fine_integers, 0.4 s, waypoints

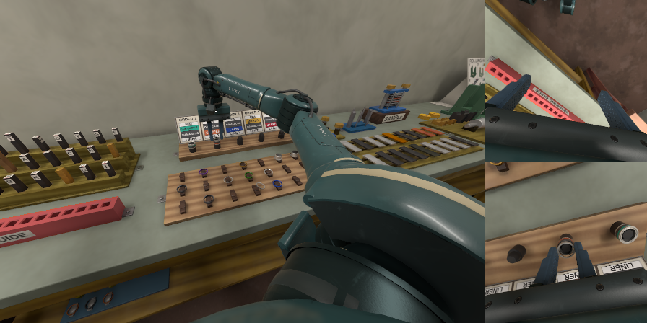R 555 -422 48, 0 0 -100, 51 86 0, 28. L 427 196 207, 0 0 -100, 0 100 0, 110. Base. Head -48 35. Camera 89 -65 333, 55 -60 -57, -74 -67 0
55458,-42155,4792,8257,30278,41,2751,42722,19598,20711,-27,31408,-4,11000,0,0,0,-8300,6113

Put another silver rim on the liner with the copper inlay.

55491,-42140,4374,8259,30265,49,3251,42725,19600,20707,-31,31407,-2,11000,-17,-13,-1,-8290,6113
